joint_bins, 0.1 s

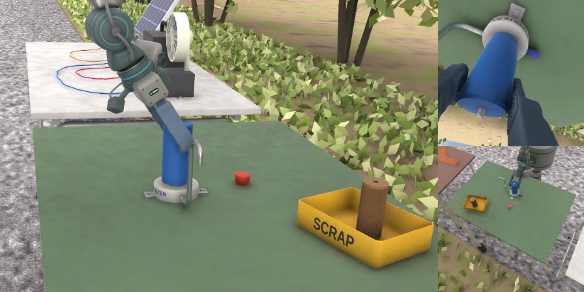R joints -17 39 129 0 -21 0, 546 155 910, 52 16 -84, -28 96 0, 61. Torso joints 264. Camera 477 -971 1250, 13 94 -30, 99 -12 6

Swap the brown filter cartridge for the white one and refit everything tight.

128 129 128 128 127 128 158 128
